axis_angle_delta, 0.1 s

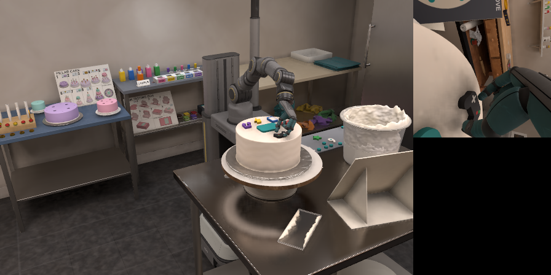R 666 -167 278, 3 -54 -84, 100 6 0, 23, tips 12 15 104, 13 64 105, 5 37 60. Base. Camera 1787 -978 895, -83 37 -42, 43 90 -4

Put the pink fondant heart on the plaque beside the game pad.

position: -1.3 1.0 2.4; rotation: -0.03 0.03 -1.00 0.5; gripper: 2.3; thumb: 0.0 0.0 0.0; index: 0.0 0.0 0.0; middle: 0.0 0.0 0.2
